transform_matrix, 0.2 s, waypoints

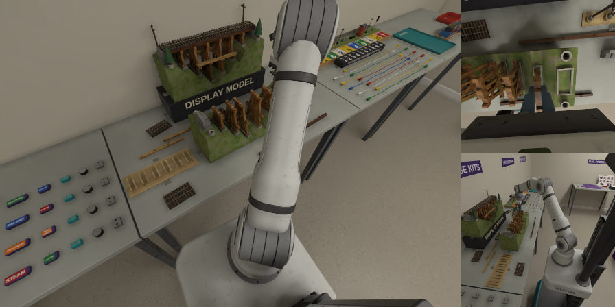R 545 -393 197, 0 0 -100, 11 -99 0, 11. Base. Head -27 53. Camera -11 117 676, 53 -27 -80, -45 -89 0
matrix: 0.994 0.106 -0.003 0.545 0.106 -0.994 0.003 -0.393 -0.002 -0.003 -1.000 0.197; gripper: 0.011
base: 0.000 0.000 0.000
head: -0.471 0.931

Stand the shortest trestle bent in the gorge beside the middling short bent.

matrix: 0.994 0.106 -0.003 0.545 0.106 -0.994 0.003 -0.393 -0.003 -0.003 -1.000 0.196; gripper: 0.007
